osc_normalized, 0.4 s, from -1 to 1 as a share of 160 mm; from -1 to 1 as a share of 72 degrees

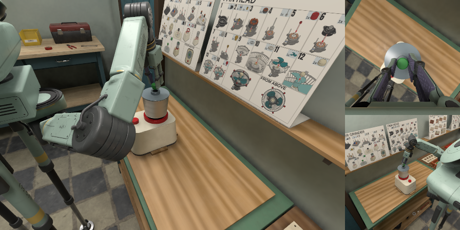R 614 5 320, 25 18 -95, 56 -83 -1, 29. Base. Camera 365 -591 615, 40 71 -58, 88 -47 3

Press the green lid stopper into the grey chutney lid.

[0.006, 0.005, -0.025, 0.000, 0.000, 0.000, 0.67, 0.000, 0.000, 0.000]
